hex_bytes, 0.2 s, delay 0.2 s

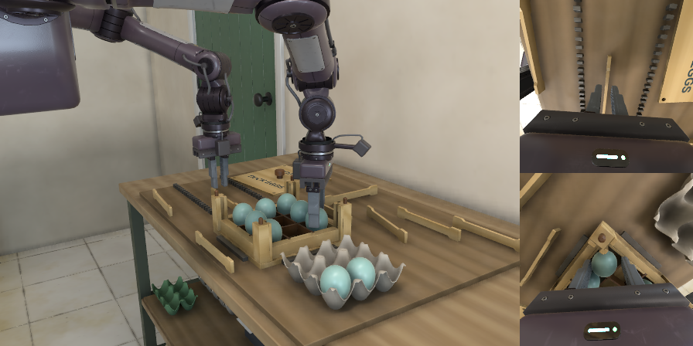R 101 351 896, -1 100 -1, -27 -1 -96, 52. L -113 351 1149, 0 100 0, 88 0 47, 16. Base. Camera 416, -1 28 96, 100 3 0

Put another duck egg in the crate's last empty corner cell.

7FE7F87FF7EB807800A76800800800800800800DAF800800800
